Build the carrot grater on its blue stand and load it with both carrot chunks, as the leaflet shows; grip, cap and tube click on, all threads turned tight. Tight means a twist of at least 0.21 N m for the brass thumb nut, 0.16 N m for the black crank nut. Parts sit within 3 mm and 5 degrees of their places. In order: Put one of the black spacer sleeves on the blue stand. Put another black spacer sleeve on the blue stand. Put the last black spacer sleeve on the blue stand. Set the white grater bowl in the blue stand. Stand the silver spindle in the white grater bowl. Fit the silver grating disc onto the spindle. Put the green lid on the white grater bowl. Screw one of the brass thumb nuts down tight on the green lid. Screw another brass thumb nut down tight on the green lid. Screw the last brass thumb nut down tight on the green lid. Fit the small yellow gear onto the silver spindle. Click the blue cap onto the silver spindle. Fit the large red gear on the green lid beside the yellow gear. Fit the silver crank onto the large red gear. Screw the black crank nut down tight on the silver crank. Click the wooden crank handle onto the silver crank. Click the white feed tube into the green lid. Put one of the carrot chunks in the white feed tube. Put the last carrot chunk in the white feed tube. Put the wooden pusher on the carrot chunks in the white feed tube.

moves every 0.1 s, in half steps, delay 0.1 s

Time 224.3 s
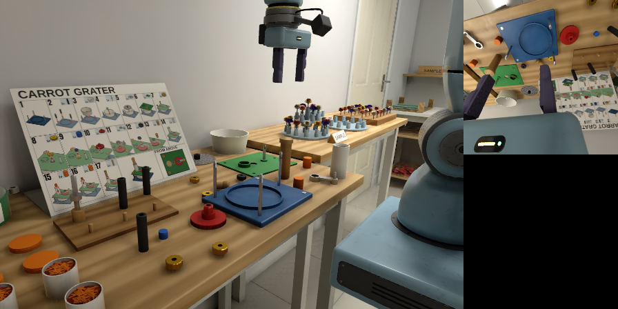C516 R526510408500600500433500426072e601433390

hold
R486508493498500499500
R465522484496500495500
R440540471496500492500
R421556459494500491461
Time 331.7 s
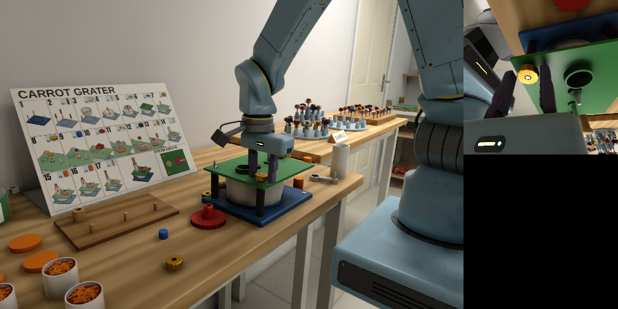C516 R516560408500600500413500549037e555449367

R498498484500390500500e517482536
R501500484500390500500
R504500483500388500500
R506500487500390500500
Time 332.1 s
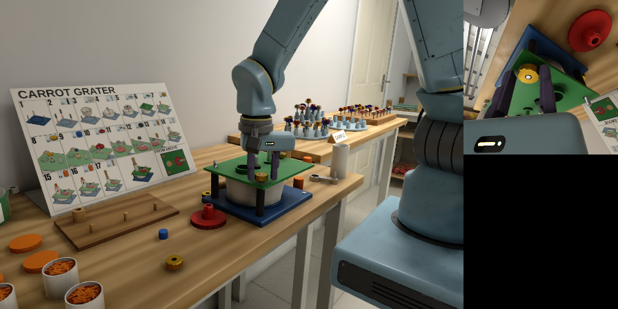C516 R515560404500600500405500468037e559445375

R511500488500392500500
R514500490500390500500
R514500493500390500500
R515500496500390500500
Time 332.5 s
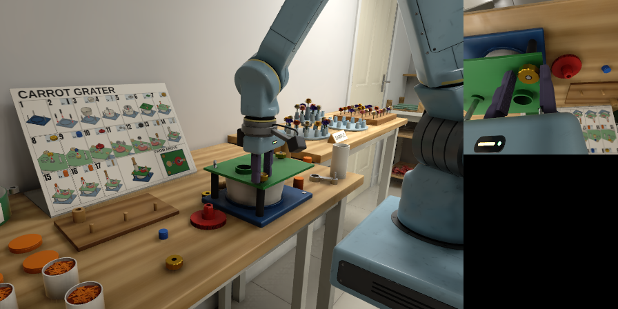C516 R518560402500600499460499408037e562442383

R516500498500392500500e515492524
R517500504500392500500e513494523
R516500506502390501500
R513500509500388500500
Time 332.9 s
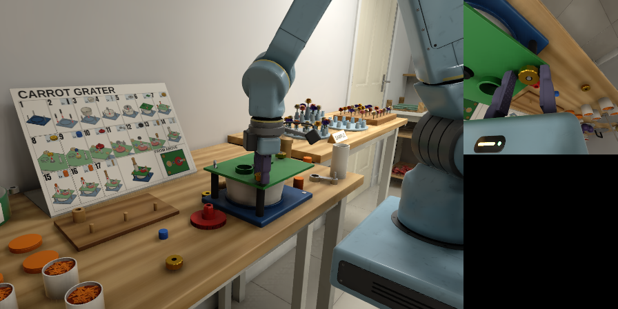C516 R521560402500600500540500409037e565441389

R512500511500392500500
R505500511500416500500
R501500510500440500482
R497500505500470500500
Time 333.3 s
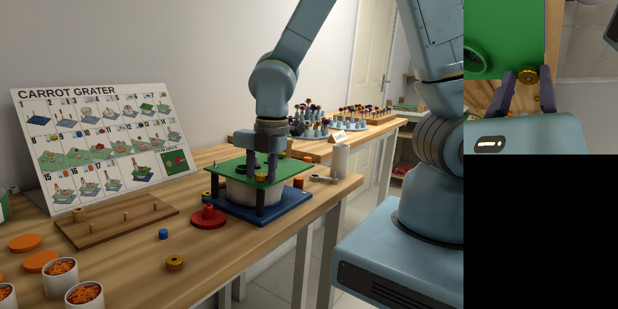C516 R523560404500600500590500457037e567440395

R496500502500496500500
R497500498500528500500
R496500495500560500500
R494500491500588500500
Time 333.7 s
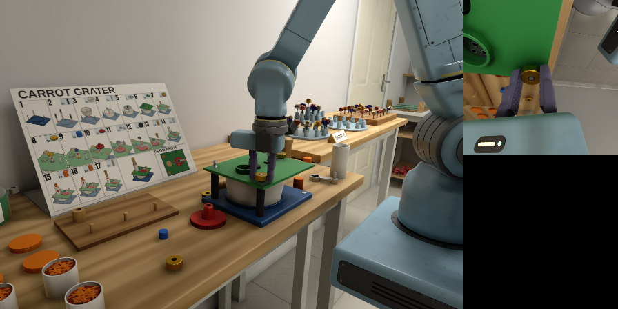C516 R522560404500600500588500452025e566440394

R491500492499608502492e491504467
R489500495499614502500
R488500497500614500500
R486500500500616500500
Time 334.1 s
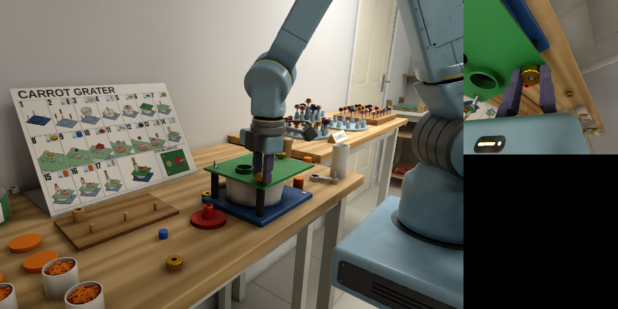C516 R520560403500600500527500404025e564441387

R486500503500618500500
R486500507500616500500
R486500510500614500500e482512462
R489500512500614500500e482514459
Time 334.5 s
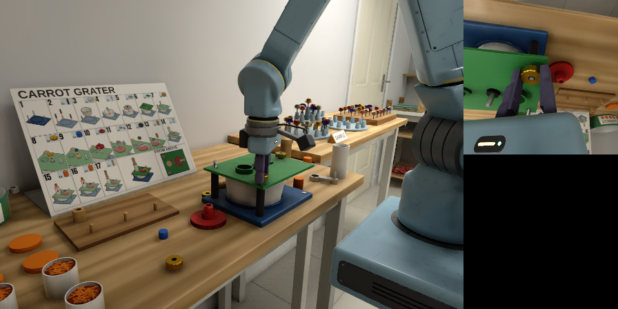C516 R518560403500600499443500418025e561443379

R490500515500614500500e482514462
R493500517500618500500e482516462
R498500518500614500500e482518459
R499500519500616500500
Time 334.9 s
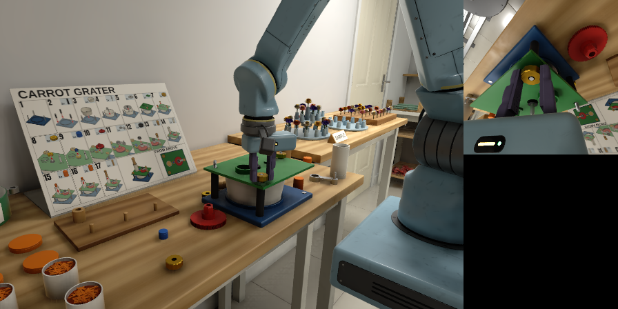C516 R516560405500600499400500491025e557447370

R502500518500616500500
R508500517500616500500
R509498516500614500500
R513498513500616500500
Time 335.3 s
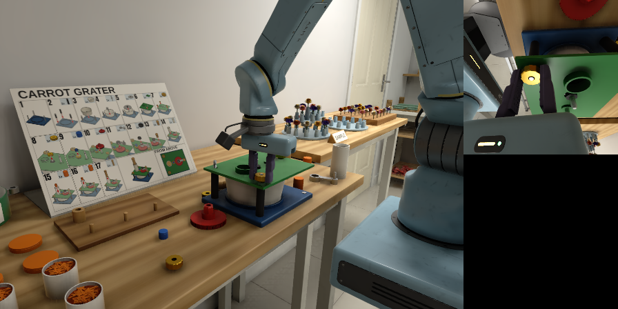C516 R517560408500600499429500570025e553452360

R515498510500616500500e476542438
R516498506500614500500
R515498503500614500500
R516498498498616499500
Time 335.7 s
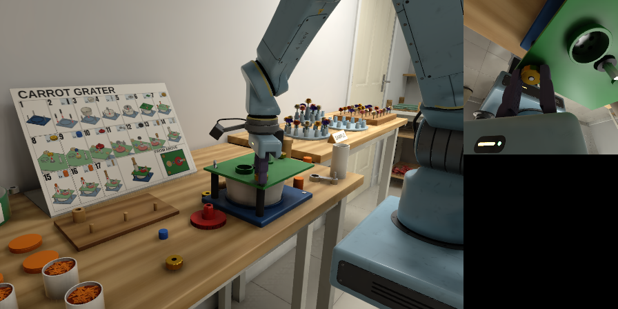C516 R519560409499600500508500600025e548462347

R515498496498616499500
R513498492498618499500
R511498491498616499500
R508496488498616499500
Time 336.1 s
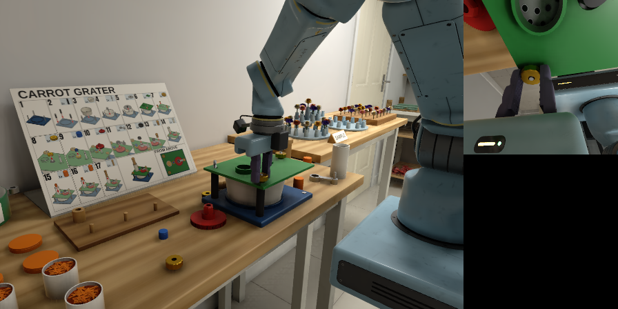C516 R522560408500600500582500557025e543476335

R505496486500610500500
R501496488500588500500e481578456
R499496490500560500500e479578467
R499496494499530502500e486550481
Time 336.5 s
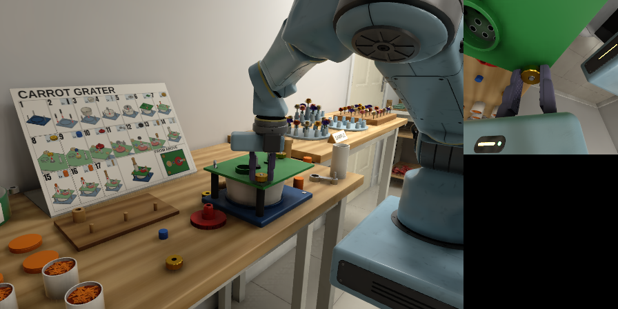C516 R523560406500600500599500488025e539493326

R498496496499510502500
hold
hold
R499496497499498502512
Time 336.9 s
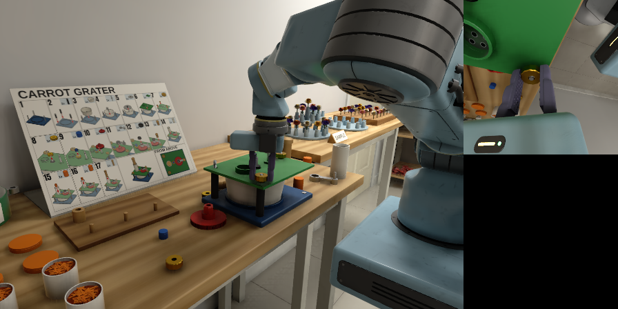C516 R523560406500600500598499478025e538496325

R502496497500492500500e499510494
R504496501502468501500e501502498
R504502508500440500500e507464514
R503502514500416500500e513430531
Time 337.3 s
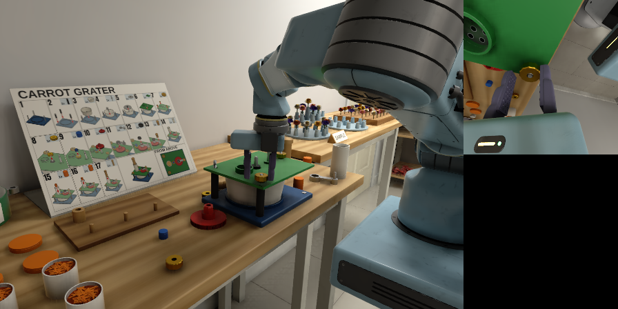C516 R523560406500600500600500494037e538494326

R499500516500398500500
R494500516500390500500
R491500513500388500500
R488500511500386500500
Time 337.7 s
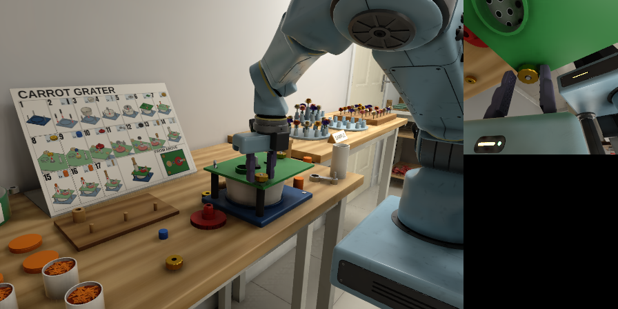C516 R522560409500600500576500565037e542478335

R487500508500388500500
R484498506502390501500
R484498502502390501500
R485500497500390500500
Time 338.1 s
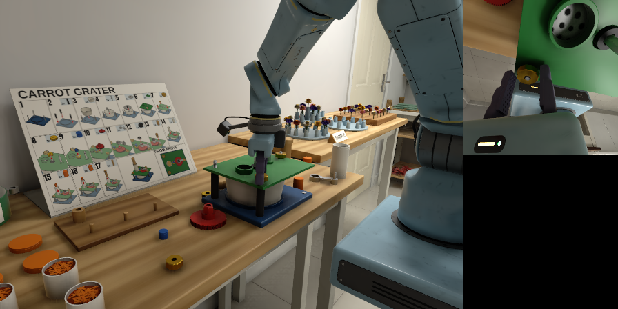C516 R519560410500600500502500600037e546464346

R484500494500388500500
R486500493501388498500
R490500491501392498500
R492500487500390500500
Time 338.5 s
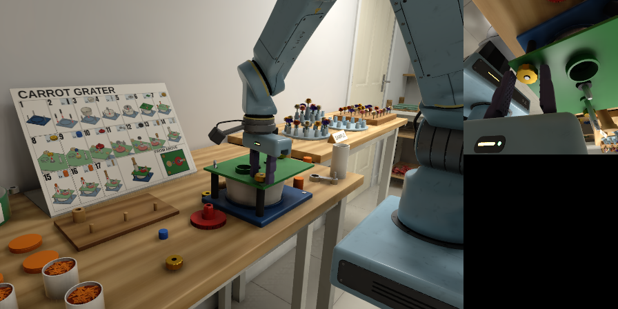C516 R516560409500600500426500568037e551455357

R494500484500388500500
R497500483500390500500e522474539
R501500484500390500500
R506500484500390500500
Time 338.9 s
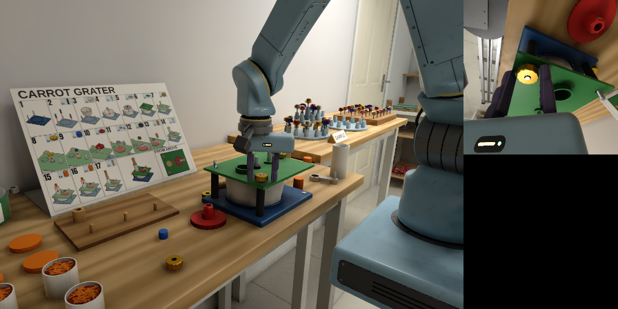C516 R515560405500600500401500490037e556448367

R507500486500390500500
R511500488500390500500
R514500490501390498500
R514500493500388500500e518486531
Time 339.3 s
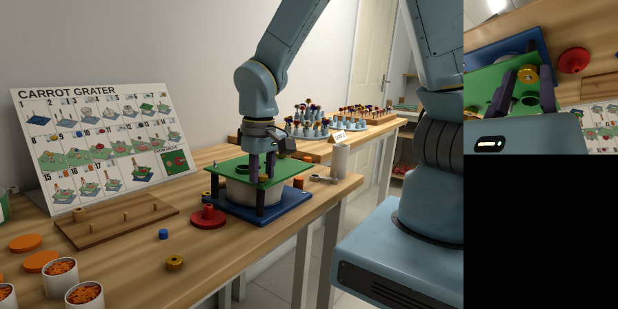C516 R517560403500600499441499419037e560444377

R515500496500388500500
R517500500500388500500
R515500503500394500500
R511500505500414500500
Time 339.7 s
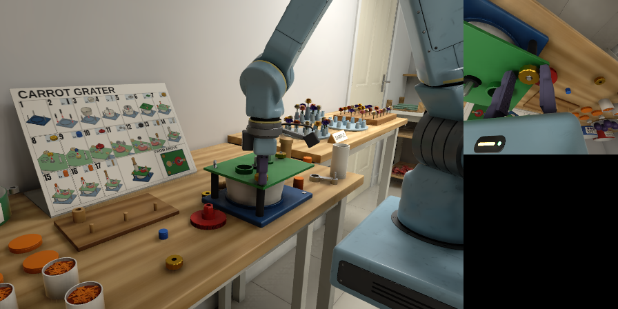C516 R520560402500600499521499402037e564442385

R504500508500440500482
R503500507500470500500
R499500504500496500500
R496500499500530500500
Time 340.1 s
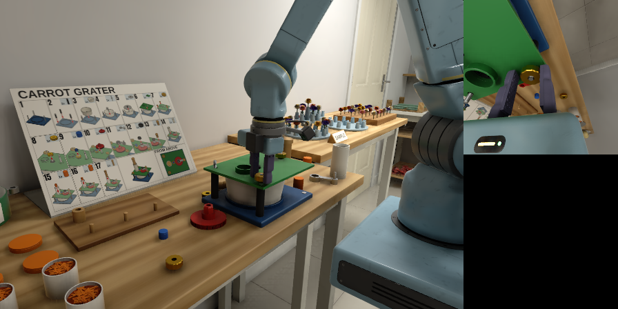C516 R521560403500600500556500417025e564441387

R494500498500560500500
R489500498500586500500e490506469
R488500499500602500491e487508462
R486500503500610500500e484510463
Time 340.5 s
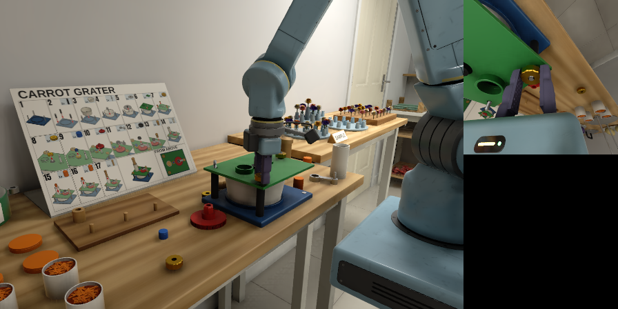C516 R520560402500600499511499401025e562442382

R487500505500612500500e484512463
R487500508500612500500e482514462
R488500511500612500500
R491500513500612500500
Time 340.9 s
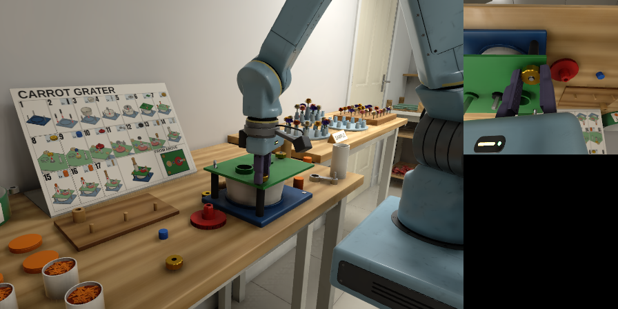C516 R517560403500600499434500425025e559445374

R493500514500610500500
R496500517500612500500e480524455
R498498518500612500500e479528449
R500498517500610500500
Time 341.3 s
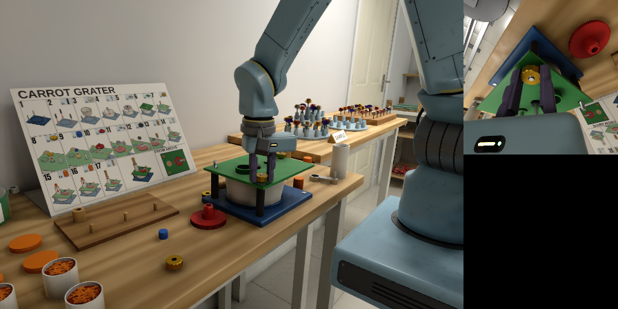C516 R516560405500600499400500498025e555450364

R503498517500612500500
R507498514500610500500
R510498514500612500500
R511498512500612500500
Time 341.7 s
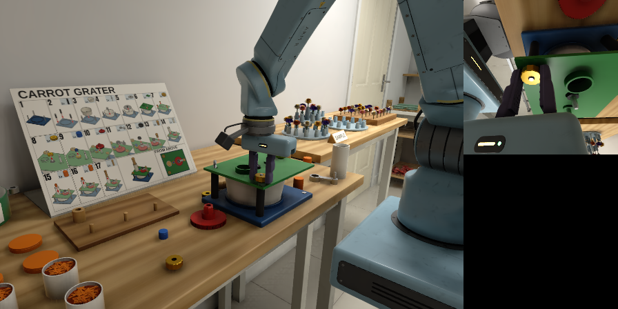C516 R517560408500600499430500572025e551457354

R513498509500612500500e474552442
R516498506500612500500
R515498503500608500500
R514498500498612499500
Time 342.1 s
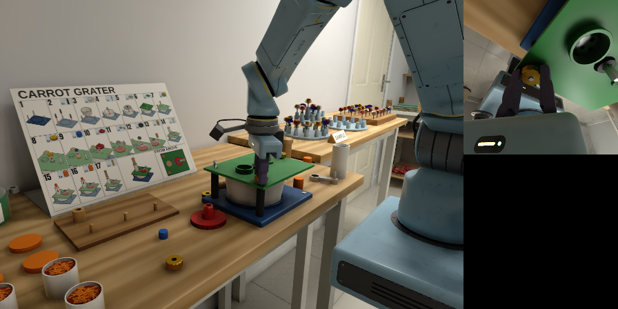C516 R519561409499600500506500600025e545468342

R514498497498610499500
R512496493500610500500
R511496491500612500500
R508496488500610500500
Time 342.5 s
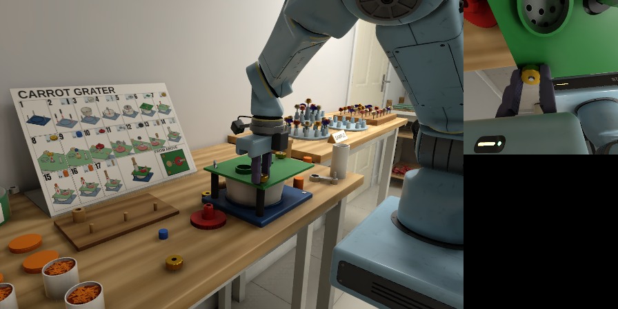C516 R522561408500600500577500563025e541482332

R506496487500606500500
R502496489499586502500
R501496491499558502500e489548481
R500496493499532502500e492534487
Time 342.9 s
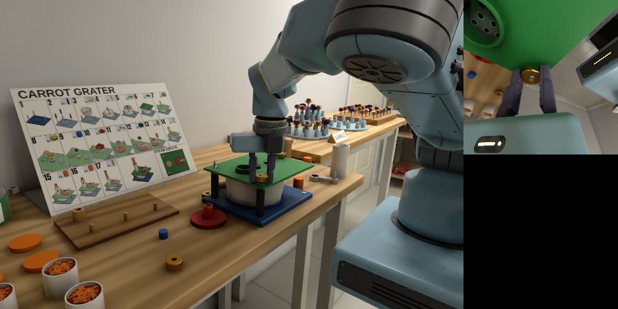C516 R523561406500600500600500498025e537496326

hold
R499496497
hold
R499496497500498500512
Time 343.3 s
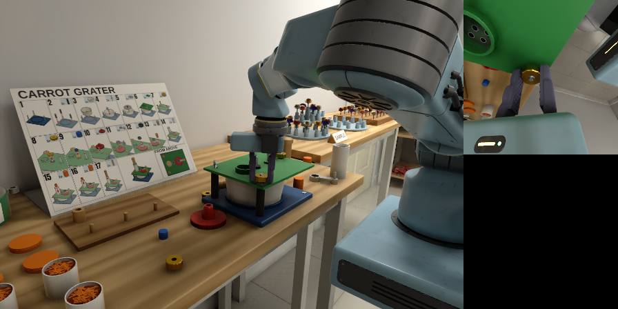C516 R523561406500600500599500489025e537498325

hold
R501496498499494502500
R505500503499470502500
R506500509500440500500
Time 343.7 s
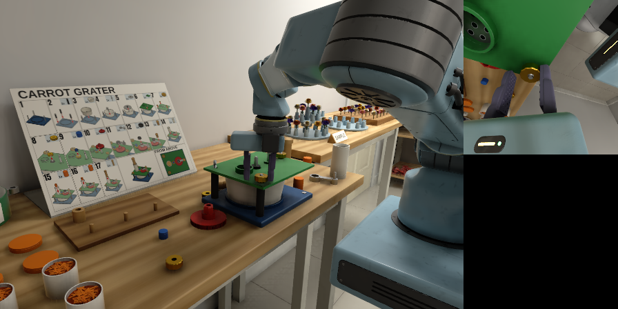C516 R523560406500600499600500499037e538495326

R501500513502414501500
R495500514502396501500
R493500514501388498500
R488500514501388498500
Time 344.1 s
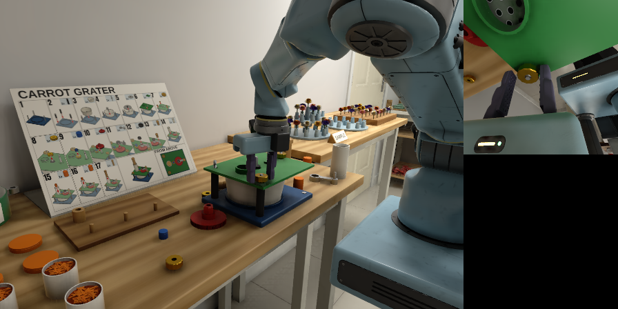C516 R522560409500600500575500566037e540482333

R486500510500390500500
R486498507500386500500
R483498503500386500500
R484500499500386500500
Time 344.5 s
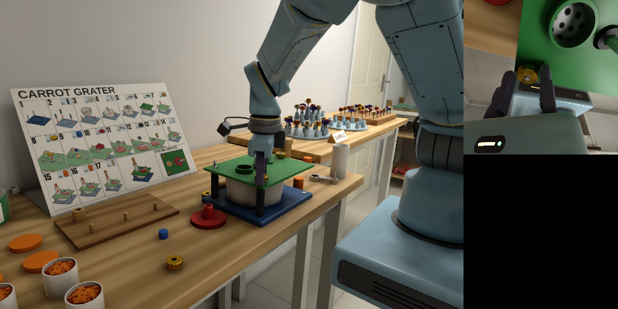C516 R519560410500600500499500600037e544468343

R486500495500388500500
R486500493500386500500
R487500491500386500500
R491500489500388500500
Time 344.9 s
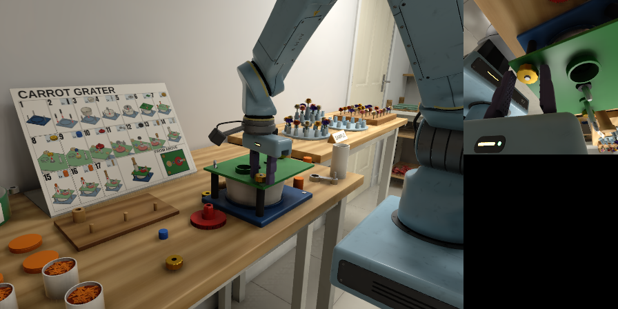C516 R516561409500600499424500565037e550456355

R495500487500388500500
R497500483500386500500
R500500483500386500500e525474541
R503500485502388501500e523478537
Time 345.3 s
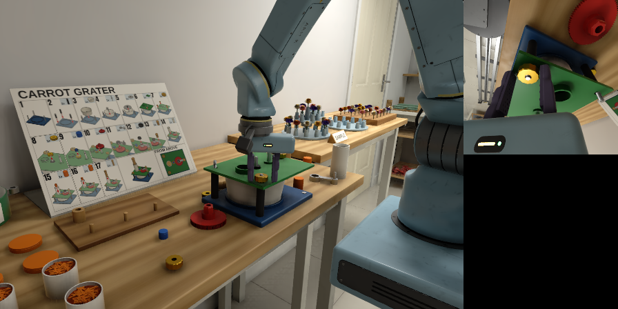C516 R515560405500600499401500486037e555449366

R506500484502388501500
R509500487500390500500
R512500489501388498500
R514500493501394498500
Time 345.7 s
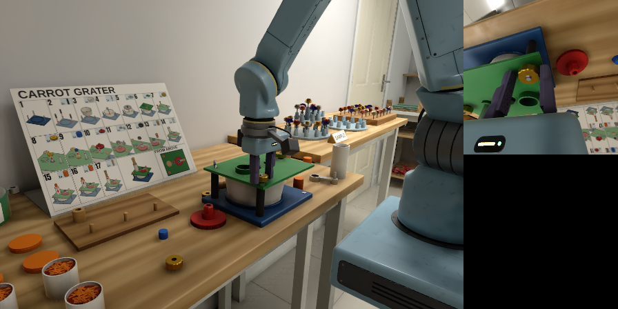C516 R517560403500600500445500417037e560445375

R514500497500412500500
R509500504500440500482
R505500503500468500500
R502500504500494500500
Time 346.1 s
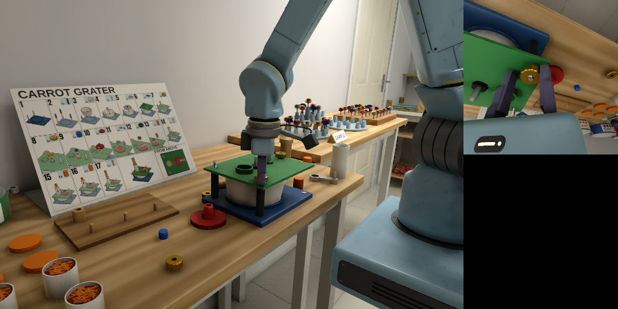C516 R519560402500600500491500400027e562443381

R498500503500530500500e494504484
R495500504500562500500
R493500507500590500500
R492500509500608500491
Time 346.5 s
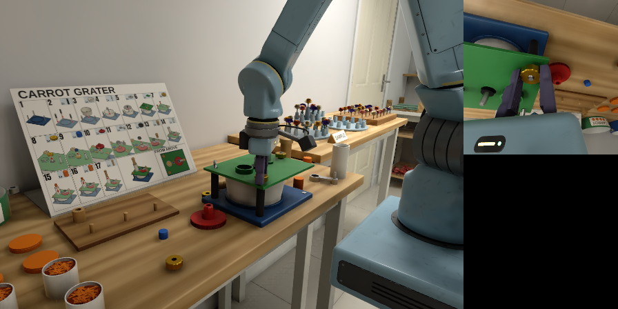C516 R518560403500600500454500411025e560444376

R492500512500616500500e480520455
R494500513498618499500e478522451
R495500514500614500500e478524454
R499500516500614500500e479526452
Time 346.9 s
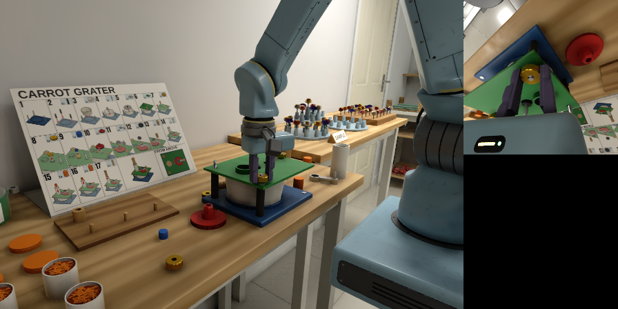C516 R516561405500600500403500477025e556448367

R502500516500616500500e477530448
R504498515500618500500e475534447
R507498514500618500500e475538447
R508498513500618500500e475544444
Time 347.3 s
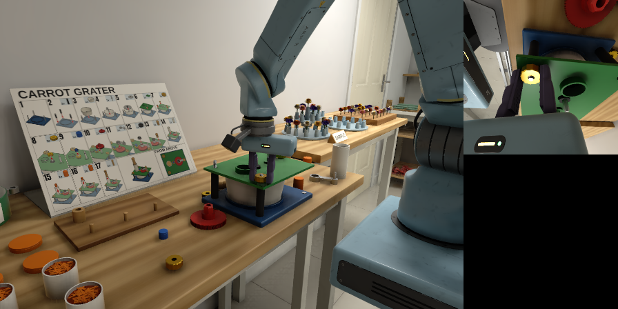C516 R517561407500600500419500558025e551455356

R509498511500618500500e475548444
R512498508500616500500e475552444
R513498506500616500500
R513498502500618500500
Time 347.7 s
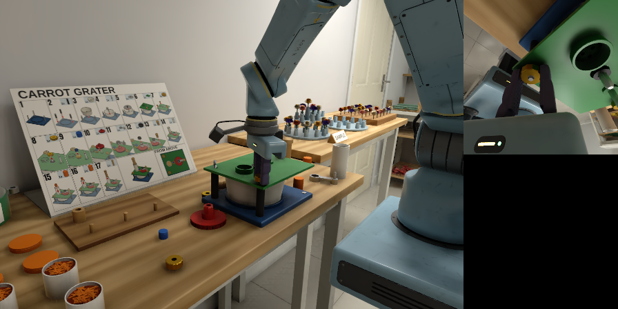C516 R519561409500600499492501600025e546466344

R513498499500616500500
R511498498500614500500
R509498497500588500500
R507498497500564500500
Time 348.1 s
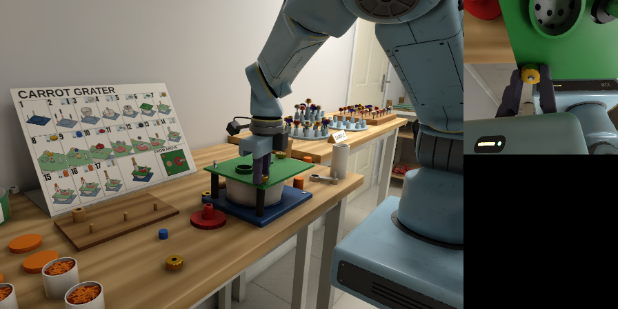C516 R521561408500600499563500578025e542478334

R503498499500538500500
R500498500
R499498502501508503500
hold
